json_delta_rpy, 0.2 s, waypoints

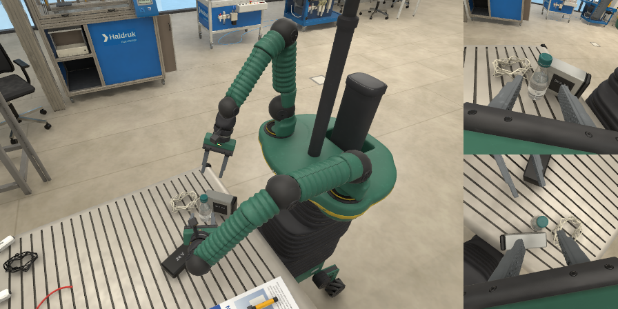R 425 -112 243, 31 7 -95, 79 -58 21, 57. L 515 -15 133, -38 -82 -42, -91 42 0, 63. Base. Camera 728 604 1009, -36 -66 -66, -88 47 1

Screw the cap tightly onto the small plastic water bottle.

{"done": true}
